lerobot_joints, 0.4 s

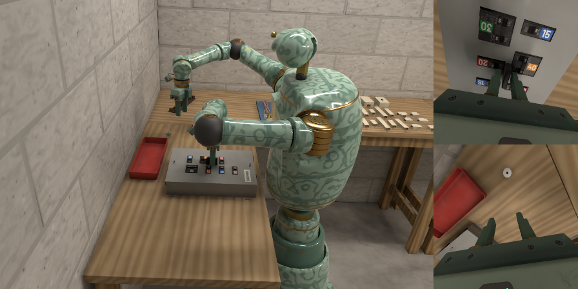R joints 123 51 -118 96 -105 96 -142, 515 -306 1014, 1 0 -100, -45 -89 0, 45. L joints 103 11 -102 111 118 -94 127, 369 -10 940, 0 0 -100, 0 -100 0, 22. Torso joints 307. Base. Camera 380 1212 1661, -2 -88 -47, -100 0 4
{"right_j1.pos": 122.9, "right_j2.pos": 50.7, "right_j3.pos": -118.1, "right_j4.pos": 95.5, "right_j5.pos": -104.6, "right_j6.pos": 95.7, "right_j7.pos": -142.5, "right_grip.pos": 41, "left_j1.pos": 103.1, "left_j2.pos": 11.1, "left_j3.pos": -101.6, "left_j4.pos": 110.7, "left_j5.pos": 118.4, "left_j6.pos": -93.8, "left_j7.pos": 127.1, "left_grip.pos": 20, "t1.pos": 307.0, "forward.pos": 0.0, "left.pos": 0.0, "turn_left.pos": 0.0}

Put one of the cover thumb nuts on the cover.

{"right_j1.pos": 119.9, "right_j2.pos": 47.9, "right_j3.pos": -117.6, "right_j4.pos": 81.4, "right_j5.pos": -103.5, "right_j6.pos": 96.8, "right_j7.pos": -134.3, "right_grip.pos": 41, "left_j1.pos": 112.3, "left_j2.pos": 15.5, "left_j3.pos": -98.0, "left_j4.pos": 113.2, "left_j5.pos": 130.0, "left_j6.pos": -97.1, "left_j7.pos": 125.4, "left_grip.pos": 20, "t1.pos": 307.0, "forward.pos": -0.1, "left.pos": 0.2, "turn_left.pos": 0.0}
